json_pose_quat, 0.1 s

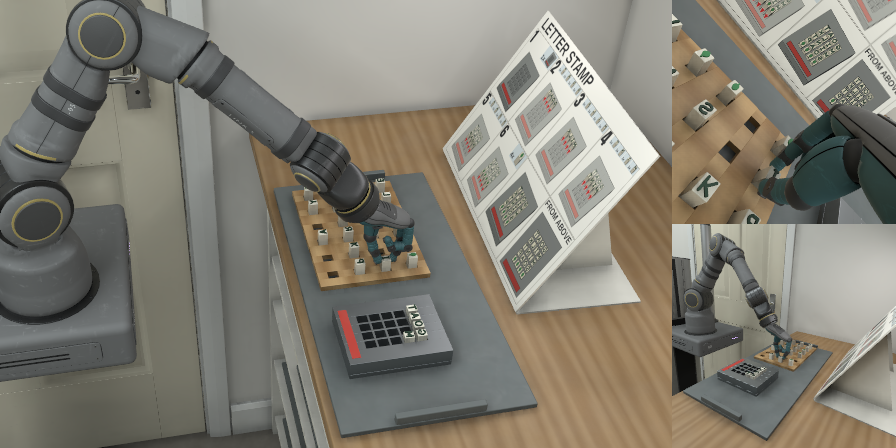R 549 -50 42, 0 0 -100, 100 -1 0, 3, tips 12 27 105, 13 49 106, 5 36 62. Base. Camera 232 -1017 913, 19 76 -63, 98 -22 3
{"arm": {"position": [0.549, -0.050, 0.042], "rotation": [0.001, 0.709, 0.705, -0.002], "gripper": 0.003, "thumb": [0.012, 0.027, 0.105], "index": [0.013, 0.049, 0.106], "middle": [0.005, 0.036, 0.062]}, "base": [0.000, 0.000, 0.000]}

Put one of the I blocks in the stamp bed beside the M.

{"arm": {"position": [0.549, -0.050, 0.051], "gripper": 0.000, "thumb": [0.013, 0.039, 0.101], "index": [0.015, 0.037, 0.102], "middle": [0.006, 0.036, 0.060]}}
